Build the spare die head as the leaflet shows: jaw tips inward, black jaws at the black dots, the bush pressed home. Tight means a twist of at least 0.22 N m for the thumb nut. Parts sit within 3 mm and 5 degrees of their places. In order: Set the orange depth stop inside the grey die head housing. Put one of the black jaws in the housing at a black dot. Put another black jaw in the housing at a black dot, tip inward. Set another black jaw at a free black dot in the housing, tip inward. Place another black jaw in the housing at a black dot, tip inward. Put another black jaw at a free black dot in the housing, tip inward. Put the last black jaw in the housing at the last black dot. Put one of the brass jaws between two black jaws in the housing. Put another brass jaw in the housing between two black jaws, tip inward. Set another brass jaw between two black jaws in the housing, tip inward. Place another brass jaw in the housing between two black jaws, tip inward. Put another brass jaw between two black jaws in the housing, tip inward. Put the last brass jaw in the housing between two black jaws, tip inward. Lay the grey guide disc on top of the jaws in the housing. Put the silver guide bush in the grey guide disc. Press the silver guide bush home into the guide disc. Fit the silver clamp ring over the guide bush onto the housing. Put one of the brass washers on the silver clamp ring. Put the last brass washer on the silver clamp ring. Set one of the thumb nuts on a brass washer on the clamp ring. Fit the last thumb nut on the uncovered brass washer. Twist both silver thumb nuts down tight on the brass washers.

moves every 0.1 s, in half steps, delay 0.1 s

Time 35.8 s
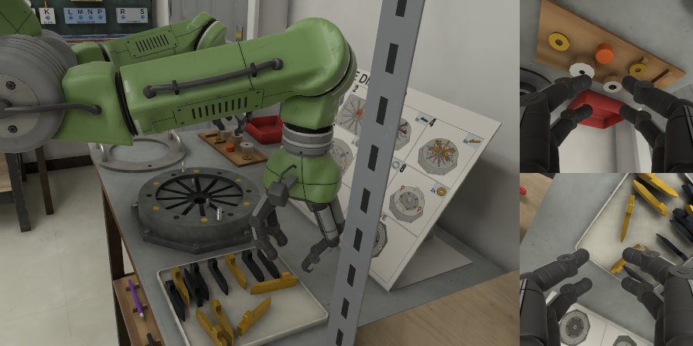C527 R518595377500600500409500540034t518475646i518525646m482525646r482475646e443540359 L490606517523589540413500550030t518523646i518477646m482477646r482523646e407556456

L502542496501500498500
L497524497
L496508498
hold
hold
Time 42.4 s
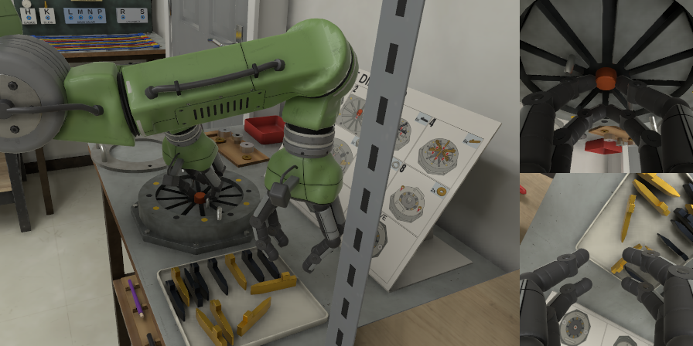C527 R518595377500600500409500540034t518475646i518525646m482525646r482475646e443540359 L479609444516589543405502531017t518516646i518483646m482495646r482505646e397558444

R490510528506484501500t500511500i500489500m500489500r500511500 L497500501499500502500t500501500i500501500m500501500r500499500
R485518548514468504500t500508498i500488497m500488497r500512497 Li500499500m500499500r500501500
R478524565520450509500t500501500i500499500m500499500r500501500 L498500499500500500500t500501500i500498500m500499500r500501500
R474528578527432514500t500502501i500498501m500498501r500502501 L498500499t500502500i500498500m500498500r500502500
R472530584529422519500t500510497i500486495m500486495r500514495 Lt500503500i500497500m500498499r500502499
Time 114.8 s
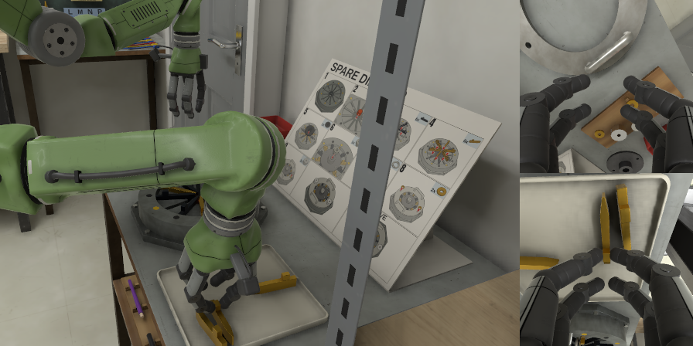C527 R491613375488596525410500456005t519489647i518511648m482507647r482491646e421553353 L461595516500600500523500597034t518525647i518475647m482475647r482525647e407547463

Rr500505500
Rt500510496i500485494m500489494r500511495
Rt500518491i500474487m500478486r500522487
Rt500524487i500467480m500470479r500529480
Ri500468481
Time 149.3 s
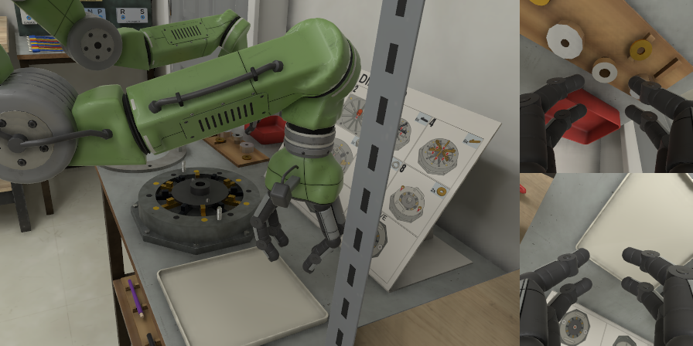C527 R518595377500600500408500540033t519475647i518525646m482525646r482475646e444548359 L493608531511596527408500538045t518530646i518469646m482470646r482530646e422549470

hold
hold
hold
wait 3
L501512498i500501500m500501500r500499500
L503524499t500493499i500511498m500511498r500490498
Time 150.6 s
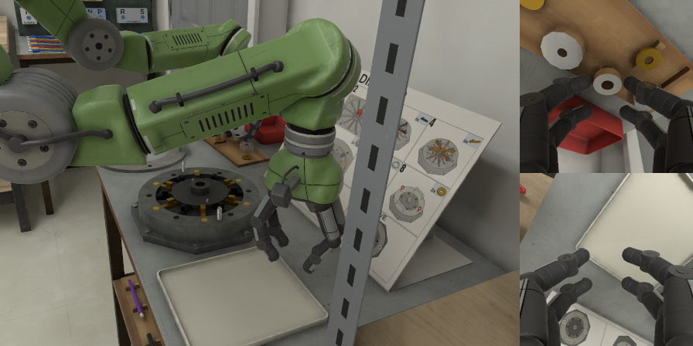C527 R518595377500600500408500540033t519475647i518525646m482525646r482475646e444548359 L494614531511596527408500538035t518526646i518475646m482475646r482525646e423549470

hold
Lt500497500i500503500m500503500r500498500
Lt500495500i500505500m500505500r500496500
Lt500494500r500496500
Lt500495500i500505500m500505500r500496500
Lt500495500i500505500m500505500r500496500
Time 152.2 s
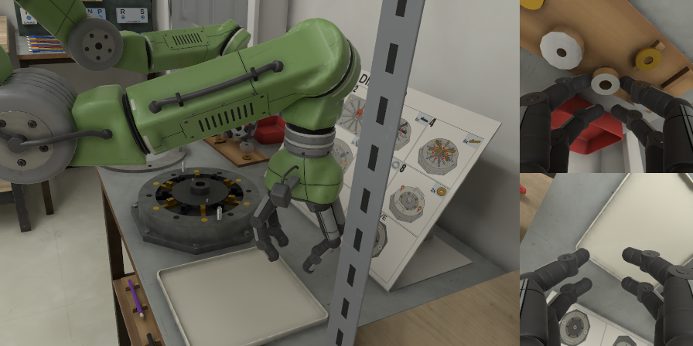C527 R518595377500600500408500540033t519475647i518525646m482525646r482475646e444548359 L494614531511596527408500538028t518520647i518477647m482493647r482512646e423549470

Lr500496500
Lr500496500
Lr500495500
Lt500498499i500502499m500503499r500498499
Lt500491497i500512496m500512494r500489495
Lt500485494i500522492m500522488r500480489
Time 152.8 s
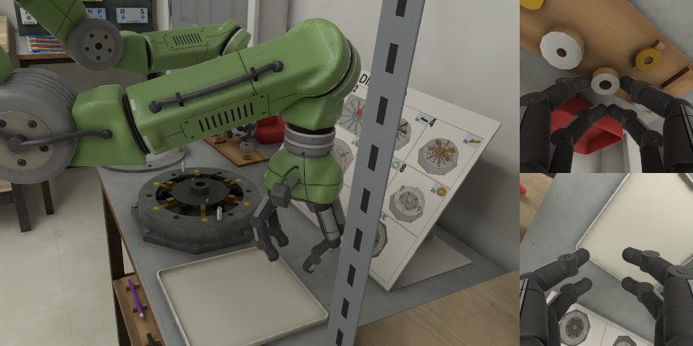C527 R518595377500600500408500540033t519475647i518525646m482525646r482475646e444548359 L494614531511596527408500538025t518519646i518478646m482496647r482508647e423549470

Lt500481492i500527489m500526484r500475485
hold
L499488497i500525490
L498474495
L493462475
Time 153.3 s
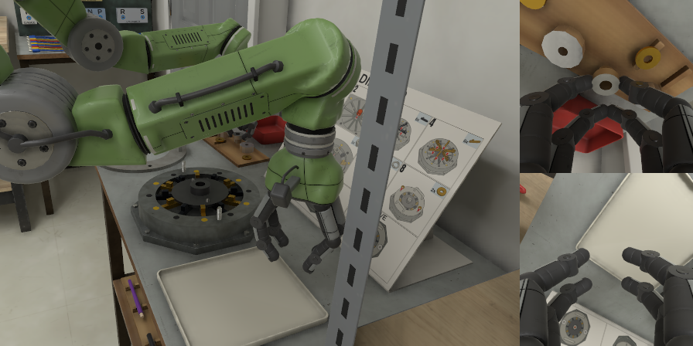C527 R518595377500600500408500540033t519475647i518525646m482525646r482475646e444548359 L493610530511596527408500538022t518518646i518480646m482497646r482507646e422549469

L491458450501504498500
L486466424500510500500
L484476403500512500500
L483482394500514500500
L482484392500518500500
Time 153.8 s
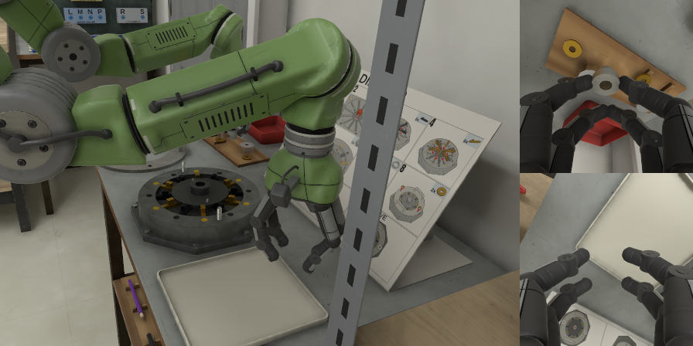C527 R518595377500600500408500540033t519475647i518525646m482525646r482475646e444548359 L491603509514595527411501546022t518518646i518480646m482497646r482507646e413553458

L482486392499520502500
L483488394499520502500
L483488394500520500500
L482486392500520500500
L482486392497520501500
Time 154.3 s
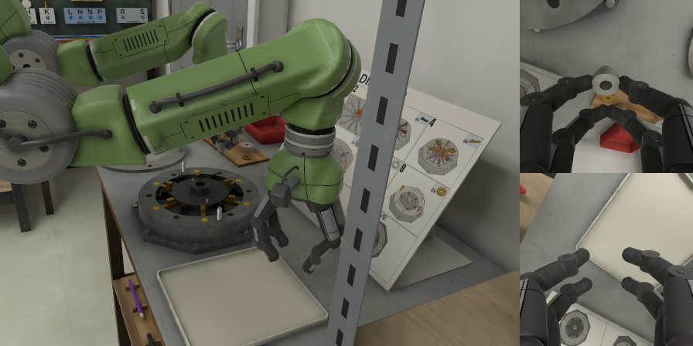C527 R518595377499600500408500540033t519475647i518525646m482525646r482475646e445548359 L486599477519595524422500563022t518518646i518480646m482497646r482507646e401556449

L484486392497518501500
L483486394500518500500
L483486394500516500500
L484490403497512501500
L484496417497510501500
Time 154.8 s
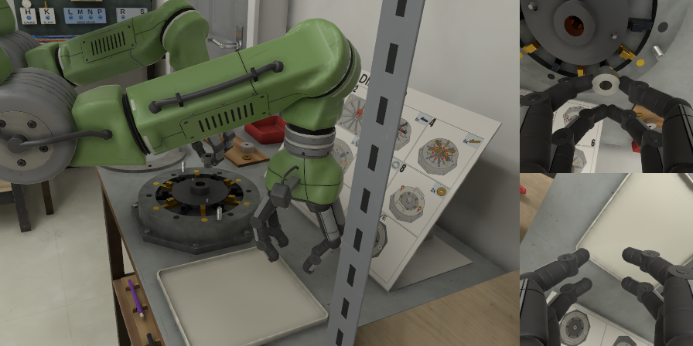C527 R518595377500600500408500540033t519475647i518525646m482525646r482475646e445548359 L482596452522595521431500573022t518518646i518480646m482497646r482507646e394555447

L491504441
L494508464
L496506485
hold
hold
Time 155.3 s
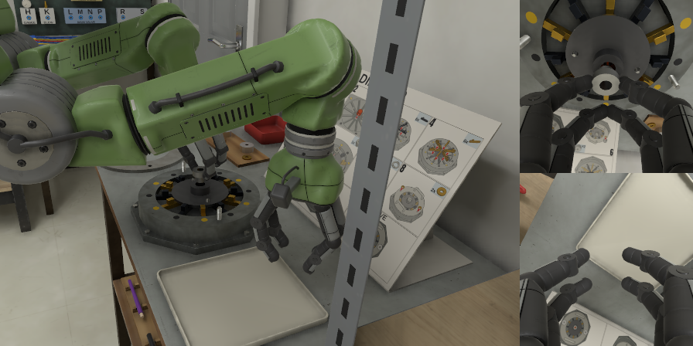C527 R518595377500600500408499540033t519475647i518525646m482525646r482475646e445548359 L481597443522595520433500574022t518518646i518480646m482497646r482507646e394556446

hold
hold
L497504501499500502500
L497508503
L497508503497500501500
L497508501
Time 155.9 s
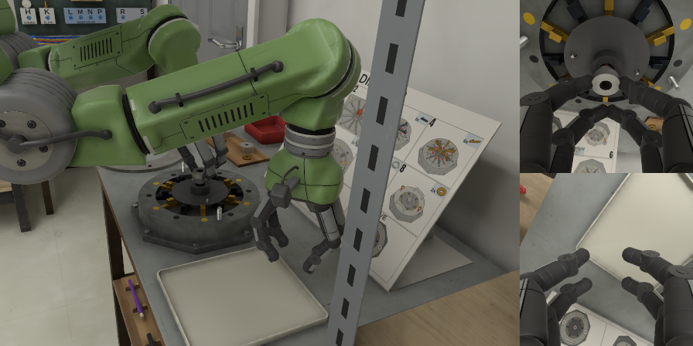C527 R518595377500600500408500540033t519475647i518525646m482525646r482475646e445548359 L481599443521596519433500574022t518518646i518480646m482497646r482507646e394556446

L498508499500500500500
L498508499
L498508499
L496508498
L498506499
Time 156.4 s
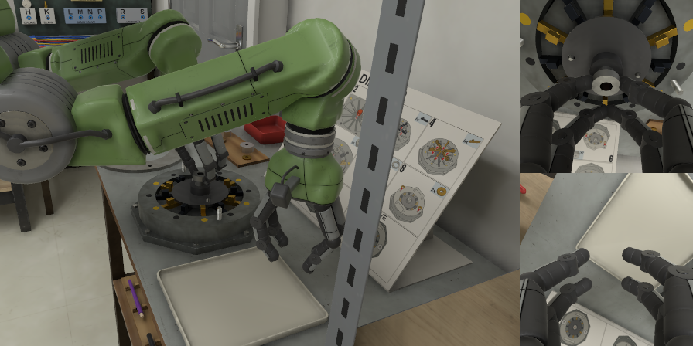C527 R518595377500600500408500540033t519475647i518525646m482525646r482475646e445548359 L481601443521596519433500574022t518518646i518480646m482497646r482507646e394556446

L498500499
hold
hold
hold
hold
Lt500491497i500513496m500513493r500487494
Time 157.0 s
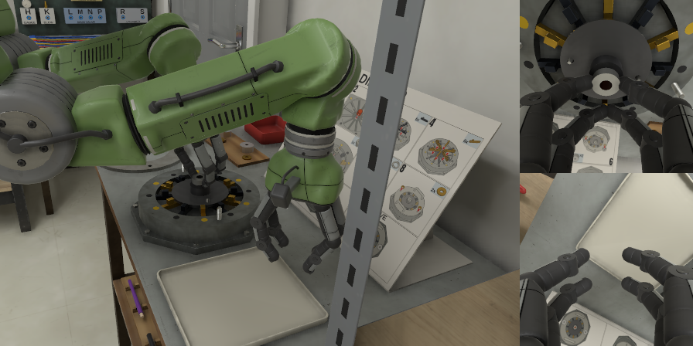C527 R518595377500600500408500540033t519475647i518525646m482525646r482475646e445548359 L481601443521596519433500574022t518518646i518480646m482497646r482507646e394556446

L499498502499500502500t500501500i500501500m500501500r500499500
Li500499500m500499500r500501500
L498498499501500498500t500501500i500499500m500499500r500501500
L498498499500500500500t500501499i500498499m500499499r500501499
Lt500502499i500498499m500498499r500502499
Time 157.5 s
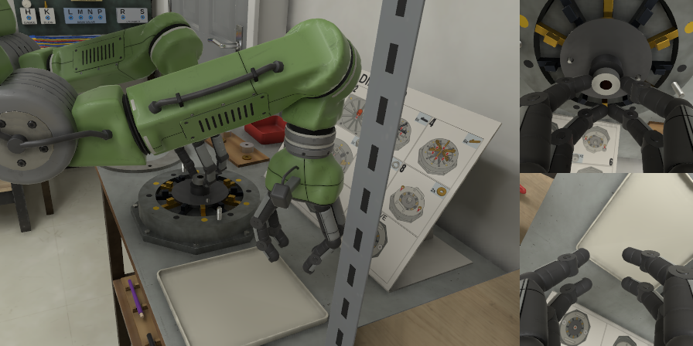C527 R518595377500600500408500540033t519475647i518525646m482525646r482475646e445548359 L481601443521596519433500574026t518520647i518478647m482494647r482509646e394556446

L498494499t500507500i500493500m500489500r500512500
L498488499i500494501m500483501r500514501
L498484499t500503501i500497501m500484501r500512501
L500486500t501499500i500501500m500490500
L500492500t501498500i500503500
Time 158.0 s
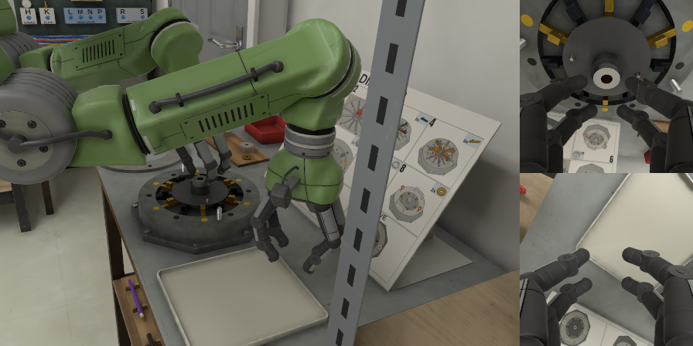C527 R518595377500600500408500540033t519475647i518525646m482525646r482475646e445548359 L481598443520596519433500574038t518526647i518473647m482477647r482523647e395556446

Li500503500
Lt500499500
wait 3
L497498501
hold
hold
L496500500
hold
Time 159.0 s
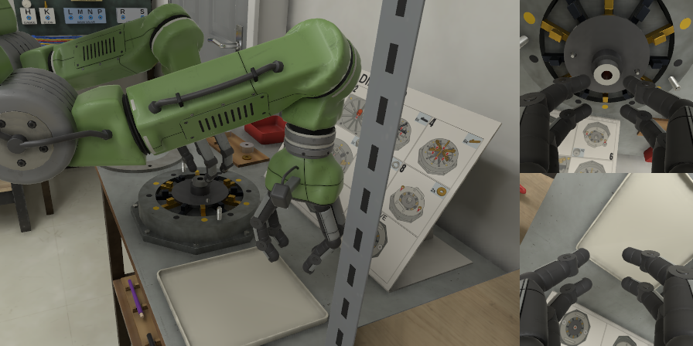C527 R518595377500600500408500540033t519475647i518525646m482525646r482475646e445548359 L481598443520596519433499574033t519525646i518475647m482476647r482524647e395556446

hold
Lt500496500i500505500m500505500r500494500
hold
Lt500496500i500505500m500505500r500494500
Lt500496500i500505500m500505500r500494500
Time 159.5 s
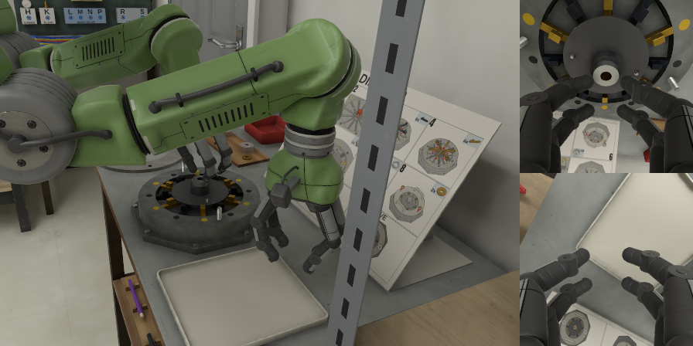C527 R518595377500600500408500540033t519475647i518525646m482525646r482475646e445548359 L481598443520596519433499574024t519520646i518481647m482481647r482518647e395556446

Lt500496500i500505500m500505500r500494500
Lt500496500i500505500m500505500r500494500
Lt500496500i500505500m500505500r500494500
Lt500496500i500505500m500505500r500494500
Lt500496500i500505500m500505500r500494500
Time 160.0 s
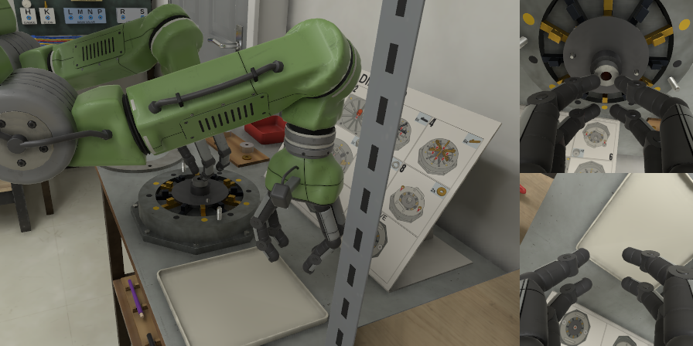C527 R518595377500600500408500540033t519475647i518525646m482525646r482475646e445548359 L481598443520596519433499574011t519514646i518487647m482487647r482510647e395556446

Lt500496501i500505500m500505500r500494500
Lt500496501i500505500m500505500
Lt500495500i500505500m500505500
L498502499t500494500i500504500m500505500
L498506499t500494497i500508496m500509496r500490495
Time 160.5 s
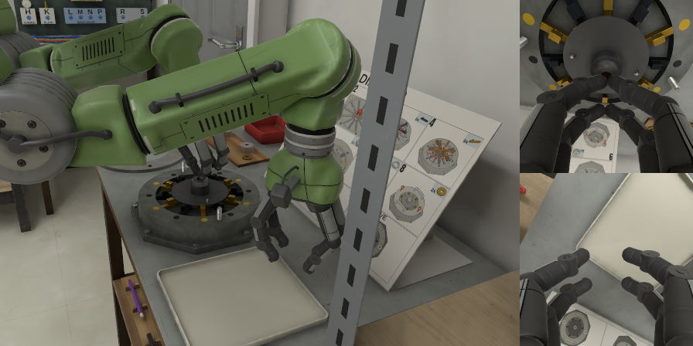C527 R518595377500600500408500540033t519475647i518525646m482525646r482475646e445548359 L481598443520596519433499574000t519507647i518493647m482493648r482506648e395556446

L498510499t500486493i500519490m500520489r500479489
L500514500t500479488i500529482m500530481r500470481
L500516500t500478487i500530480m500532479r500468478
L500520500t500479488i500529481m500531480r500469479
L501524498t500480488i500528481m500530480r500470479
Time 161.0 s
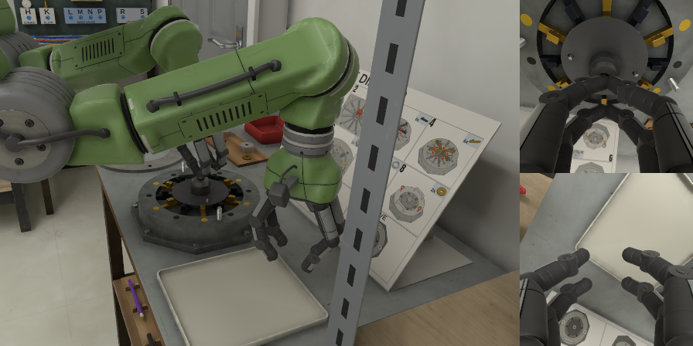C527 R517595377500600500408500540033t519475647i518525646m482525646r482475646e445548359 L481599443520596519433499575000t518506645i518496646m482495646r482504646e395556446

L501528498t500481488m500529479r500471479
L501528498i500527481r500472479
Lt501482489i500526482m500528480
Lt501483490i500525483m500527481r500473481
Lt501483490i500524483m500526481r500474481
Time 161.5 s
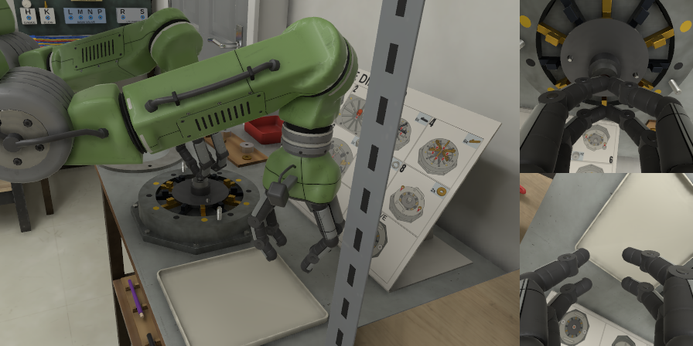C527 R517595377500600500408500540033t519475647i518525646m482525646r482475646e445548359 L481600443520596519433499575000t518507643i518497644m482495645r482504645e395556446

Lt501484491i500523484m500525482
Li500522485m500524483r500475482
Lt500485491i500521485m500523483r500476482
Li500520485r500477483
Lt500486492m500523484r500478484
Li500519487
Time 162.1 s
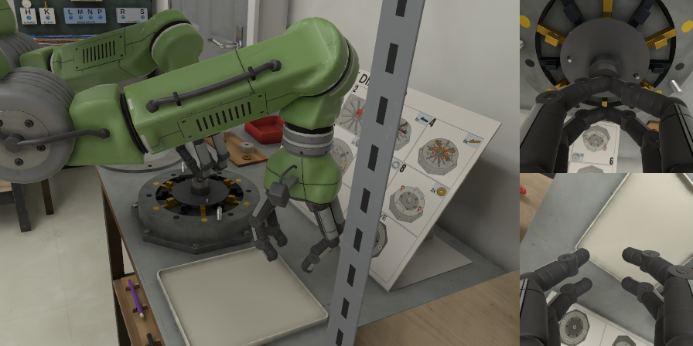C527 R518595377500600500408500540033t519475647i518525646m482525646r482475646e445548359 L481600443520596519433499575000t518507640i518497641m482495642r482505642e395556446

Lt501486493
Lm500522486
hold
Li500519488
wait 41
R498502514501500498500 L495496502t500488494i500516490m500519487r500481487
R494502532501498498500 L490474507498502499500t500501500i500500499m500503497r500497497
R490502557500494496500 L482468525499518497500t500518503i500479505m500482503r500519503
R482500580499492493500 L468480543501536498500t500525504i500471506m500473505r500527505
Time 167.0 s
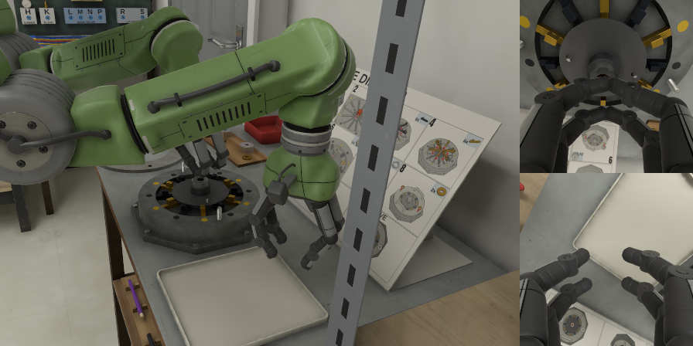C527 R517596381501600500408501539033t519475647i518525646m482525646r482475646e444549361 L480597445520596517436500576000t518509641i518496642m482494642r482506642e392555447

R475502596500490491500 L461494548500556500500t500519504i500476505m500477505r500523505
R475504607502486490500 L465504546500572500500t500507502i500489502m500489502r500511502
R477506610502484490500 L471510540500578500500t500499501i500498500m500498500r500502500
R479506611502484490500 L475510537500580500500i500501500m500501500r500499500
R480506609503482488500 L478508534500580500500t501497500i500502499m500502500r500498500
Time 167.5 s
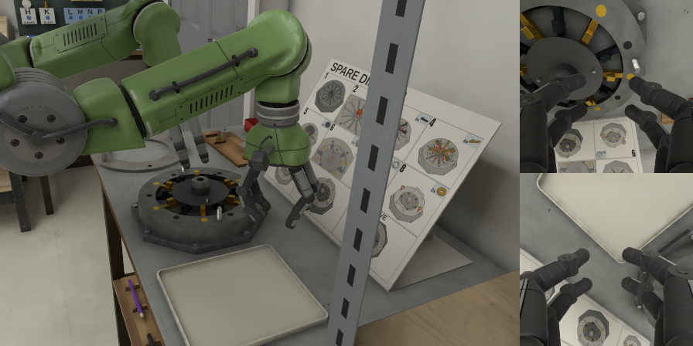C527 R512597409509600500404509527033t519475647i518525646m482525646r482475646e443550369 L472597456527596502490500600043t518530646i518471647m482471647r482530647e380554446

R478506608504482486500 L479508532502580501500m500502500r500498500
R478506608504482486500 L478508530502580501500i500502500m500502500r500498500
R478504608504482486500 L478508530502580501500t500499501m500502500r500498500
R476504608506482487500 L477508532502580501500t500499501i500502500
R478506608506482487500 L478508534502580501500t500499500
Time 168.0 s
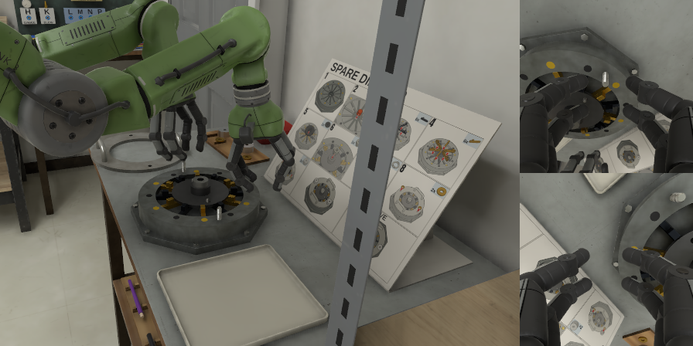C527 R507598439521598505403520512033t519475647i518525646m482525646r482475646e443548380 L466599465521597484561500579038t519527646i518473647m482473647r482527647e384553445

R478506608505484489500 L478508534502580501500t500499500m500501500r500499500
R479504607506486492500 L476510533502580501500
R481504597505488493500 L476510533502572501500t500499500i500501500m500501500r500499500
R484504585505492493500 L476508533502562501500
R488502562504494495500 L479506528502544501500
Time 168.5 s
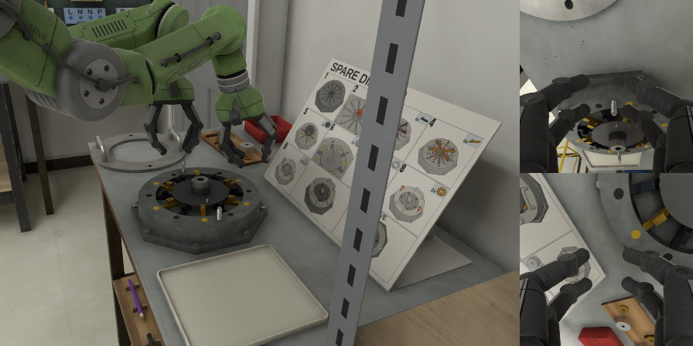C527 R501600468528595511404528500033t519475647i518525646m482525646r482475646e445542396 L460602474505597475598501521035t519526647i518474647m482474646r482526647e392549449

R491500540 L483504519502528501500
R497498516 L490502509
L496500500501504498500
R500500496
L499498497
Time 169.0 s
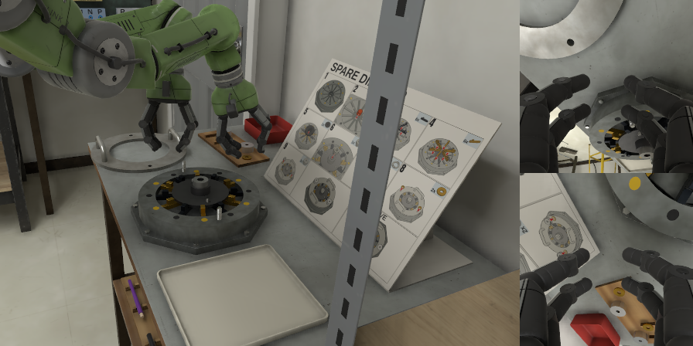C527 R500600476529595512404529498033t519475647i518525646m482525646r482475646e445540400 L456603478501597475600500503035t519525647i518475647m482475646r482525647e393549449

B500500501
B500500508
B500501522
B499501538
B499501551
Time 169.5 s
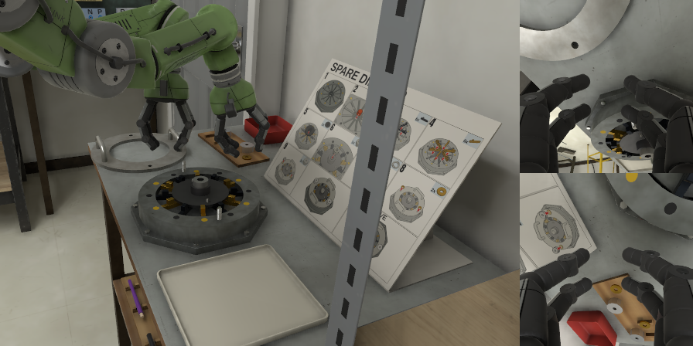C527 R496601481528595514404529494033t519475647i518525646m482525646r482475646e445540404 L453603481502597475600500507035t519525647i518475647m482475646r482525647e389549450

B498501561
B498502567
B498502569
B499501568
B499501564
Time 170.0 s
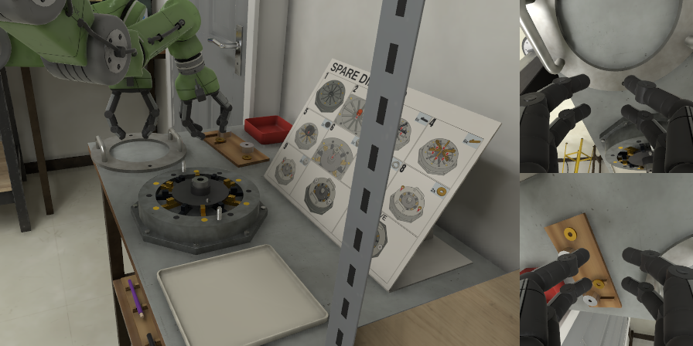C527 R471601505524595520409529471033t519475647i518525646m482525646r482475646e439540418 L429603495508597476595500531035t519525647i518475647m482475646r482525647e374549449

B499501555
B499501542
B499501528
B500500512
hold
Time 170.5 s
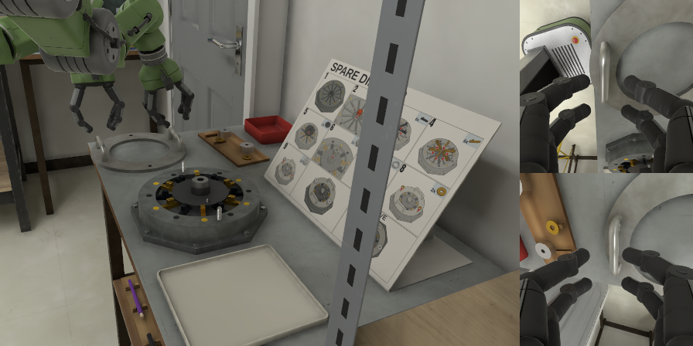C527 R451601518521595524415529457033t519475647i518525646m482525646r482475646e435540425 L411603501512597478589500546035t519525647i518475647m482475646r482525647e366549447

hold
hold
hold
hold
R497510497 L498508495
